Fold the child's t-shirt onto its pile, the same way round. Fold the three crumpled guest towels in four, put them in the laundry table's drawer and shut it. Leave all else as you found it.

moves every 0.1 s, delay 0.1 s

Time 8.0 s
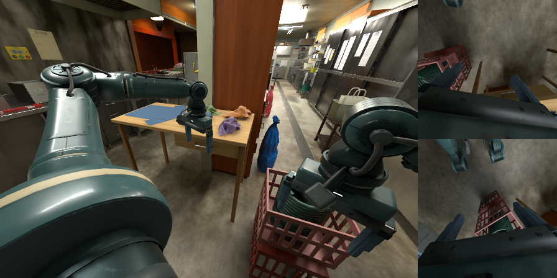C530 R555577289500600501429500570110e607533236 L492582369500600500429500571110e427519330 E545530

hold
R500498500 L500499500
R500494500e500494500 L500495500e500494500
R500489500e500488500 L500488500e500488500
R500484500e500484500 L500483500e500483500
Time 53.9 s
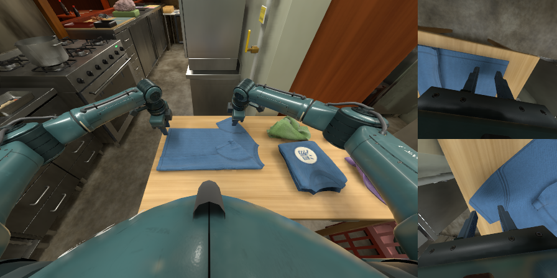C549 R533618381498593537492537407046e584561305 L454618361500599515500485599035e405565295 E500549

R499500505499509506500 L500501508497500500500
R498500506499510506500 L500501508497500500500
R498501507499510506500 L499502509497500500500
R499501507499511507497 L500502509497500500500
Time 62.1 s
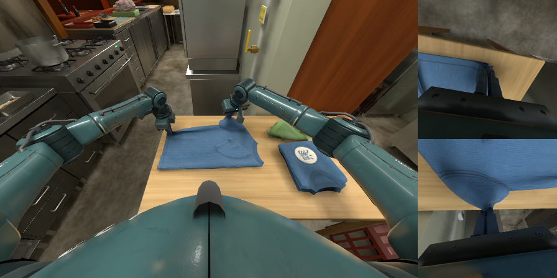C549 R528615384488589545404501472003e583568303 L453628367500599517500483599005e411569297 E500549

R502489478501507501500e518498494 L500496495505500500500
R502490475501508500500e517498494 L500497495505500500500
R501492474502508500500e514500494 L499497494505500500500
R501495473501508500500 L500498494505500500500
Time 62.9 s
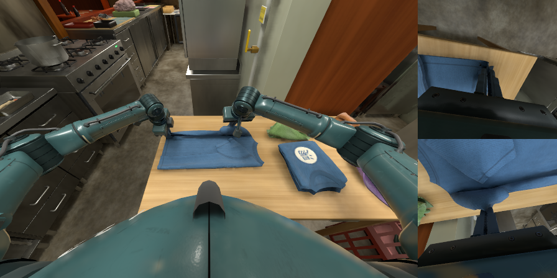C549 R529610361498586550400500496003e595570297 L453626362500594533500467594005e402570290 E500549

R502505474502508500500 L500501494505500500500
R502507475501508499500 L499501495505500500500
R501508476501507499500 L500502495505500500500
R501510479501507500500e502506496 L500502495505500500500
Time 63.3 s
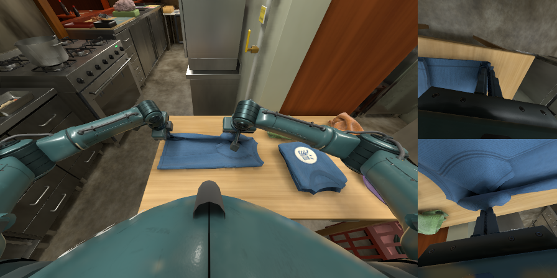C549 R530613350504585553400501507003e597573294 L453627360500592540500460592005e398571287 E500549

R502511481501507500500 L500502496505500500500
R501512482501507500500 L500503497505500499500
R501513485501507500500 L500503497505500499500
R501514488501507499500 L500503497505500500500
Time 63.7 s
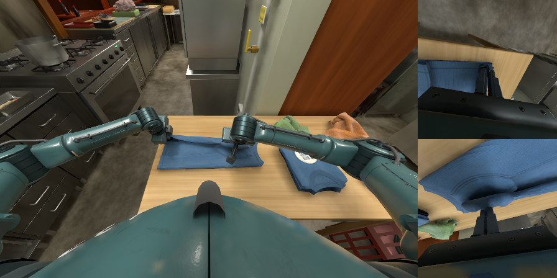C549 R531618342510584553402500518003e597577292 L453628358500588547500453588005e396573284 E500549

R501513489501507499500 L500503497504500500500
R500513491501506500500 L500504498504500500500
R500513494501505500500 L500503499504500500500
R501513495501505499500 L500503499503500500500
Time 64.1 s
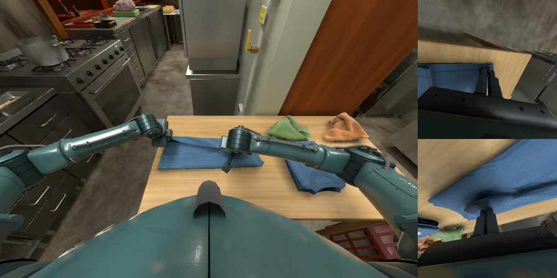C549 R531624338515583554404500527003e595581290 L453629357500585553500447585005e395574282 E500549

R500511497501505499500 L499503499503500500500
R500510498501505500500 L499503500503500500500
R501509499501504500500 L500502500503500500500
R500506500
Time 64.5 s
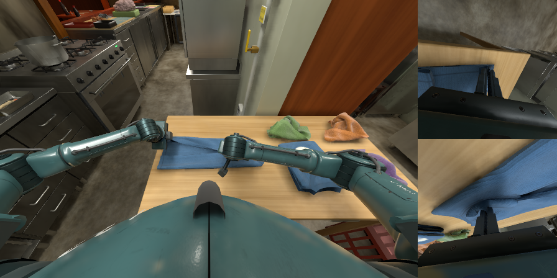C549 R531628337520582554406500533003e593584289 L453630357500582557500443582005e394575281 E500549

L500501500
hold
hold
R501500500500500500510 L500500498
R501499500500500500511 L500499496
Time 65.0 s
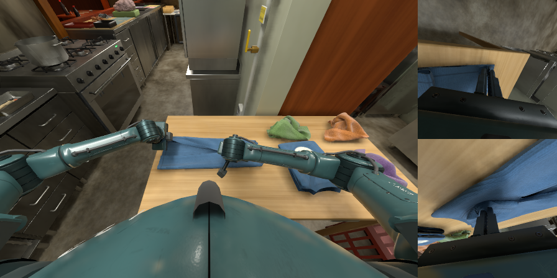C549 R531629337520582554406500534003e593584289 L453630357500582557500443582005e394575281 E500549

R500499500 L500499494
R500499500500501500511 L501498493
R500499500 L501498494
R500498500500500500512 L500499495
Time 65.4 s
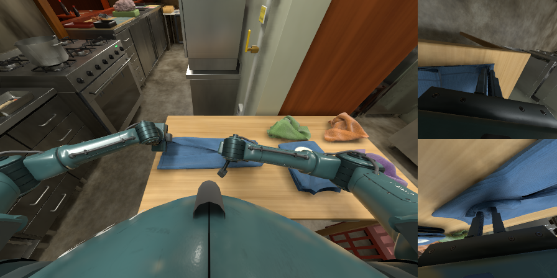C549 R531628337520582554406500534025e593584289 L454629354500582557500443582005e393575280 E500549

L500499496499500501500
R500498500500500500510 L500499497498500501506
L500499498496500500500
R500499501500500500506 L500499497495500500514
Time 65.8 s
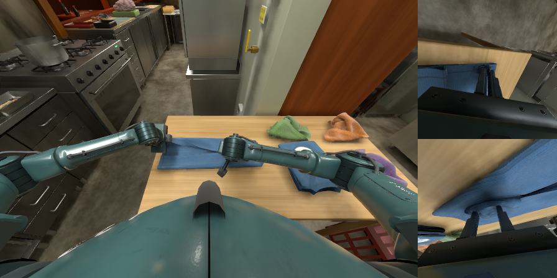C549 R531628337520582554406500534044e593584290 L454629353499584555500445584009e393574280 E500549

R500499501 L500499497495500500500
R500498500 L500499496494500500506
R500495498e501496502 L500499496494500500500
R500493496e502495502 L500499497495500500505
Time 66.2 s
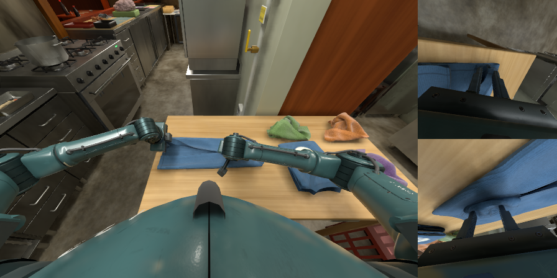C549 R531627337520582554406500534050e593583290 L453629351500588547500453588025e393573281 E500549

R500491495 L500499497496500500500
R500490495 L500499497496500500500
R500490496 L500500499496500500500
R501491497 L501500500496500500500
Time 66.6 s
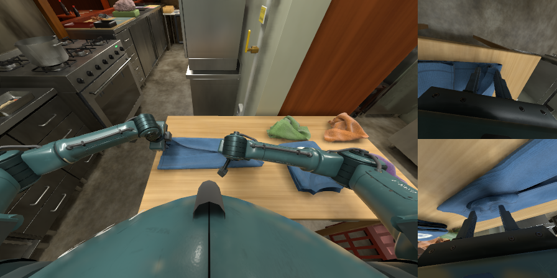C549 R531623335520582554406500534050e594582291 L453629350500591542500458591030e394573282 E500549

R500492498498499501500 L501500500495500500500
R500493499497498501500 L500500500495500500504
R501494500496497501500 L500501499494500500500
R501494500495496500500 L500501498493500500506
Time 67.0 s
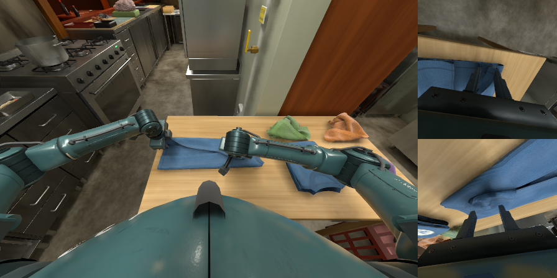C549 R531620334518584552405500532050e595581291 L454629350500594535500465594034e396572284 E500549

R500494500495496500500 L501500498493499500500
R501494501496496501500 L501500498492500500500e505495508
R502494501495496501500 L500501496492500500500
R502494501495496501500 L500501496492500500505
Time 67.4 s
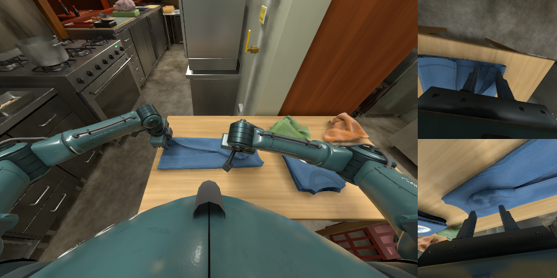C549 R532617335514587546403502526050e596578291 L454629349500597523500477597037e398570287 E500549

R502494501495497501500 L500500495491500500500
R502495501495496501500 L501500495491500500500
R502496502495496501500 L500500495491500501500
R502496502495496501500 L500500494491500500503
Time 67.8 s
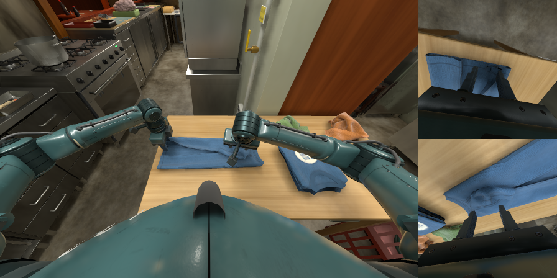C549 R532614335510591540402502520050e598576292 L454629346500599510500490599042e400570290 E500549

R503496503495496501500 L500499493491500500500
R504496503495496501500 L500500491491500500500
R504497503495496501500 L500500488491500500500
R503497503495497501500 L500499485491500500500
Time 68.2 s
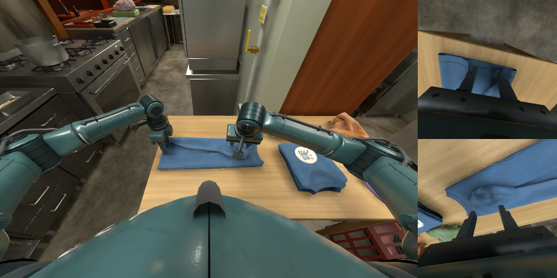C549 R534612336506594533401502514050e600574292 L454629343500600496500504600045e402570291 E500549

R503497504495497501500e503493502 L500499484491500500500
R504498504496496501500 L500498484492500500500
R504498504496496501500 L500496486497500501500
R503499505496497500500 L500493488503500501500
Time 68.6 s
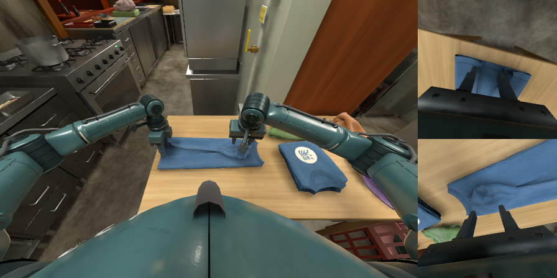C549 R535611338503596527400501508050e601572292 L454628336500599484500516599045e402570290 E500549

R503499505496497500500 L500490490506500500500
R503499505496497501500 L499486492506500499500
R504499505497498501500 L500483492506500500500
R504499505497498500500 L500483493506500500500
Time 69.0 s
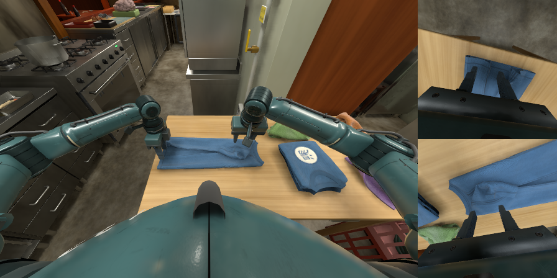C549 R537611340501598521400501503050e601571293 L454622332500600493500507600045e396568287 E500549

R503500504497498500500 L500484495505500500500
R502500504498498501500 L500486496503500500500
L500492498502500500500
hold
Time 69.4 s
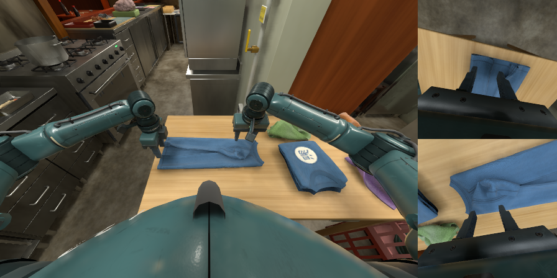C549 R538611342500598517400500500050e601570293 L454616329500600500500500600045e394566286 E500549

hold
L500500500
hold
B500496500
B500489500
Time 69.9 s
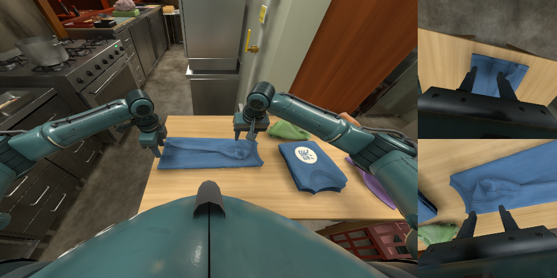C549 R538611342500598518400500500050e601570293 L454616329500600500500500600045e394566286 E500549

B500482500
B500476500
B500472500
B500469500
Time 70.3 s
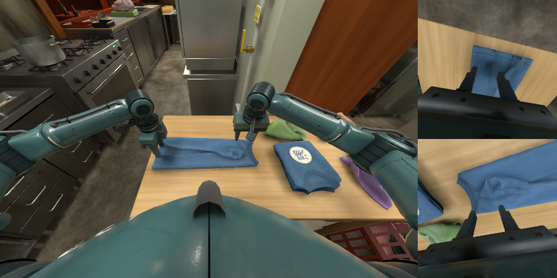C549 R538611342500598518400500500050e603570293 L454616329500600500500500600045e396566286 E500549

B501468500
B501468499
B500471499
B500475500
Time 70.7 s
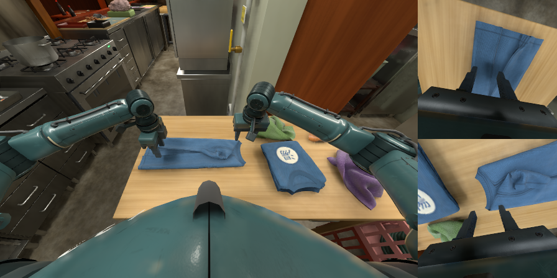C549 R538611342500598517400500500050e602570293 L454616329500600500500500600045e395566285 E500549

B500481500
B500488500
hold
hold
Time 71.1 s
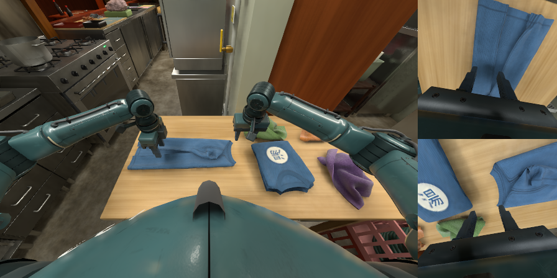C549 R538611342500598518400500500050e600570293 L454616329499600500500500600045e393566286 E500549

hold
hold
hold
hold
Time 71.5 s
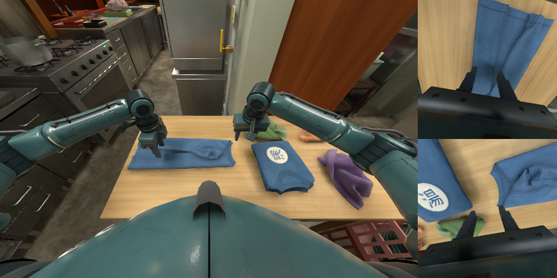C549 R538611342500598518400500500050e601570293 L454616329500600500500500600045e394566286 E500549

hold
R499500496502500500500 L504499504500496500500
R499500491504500500497 L508497508500493500500
R498501489505500500500 L510496511500491500500
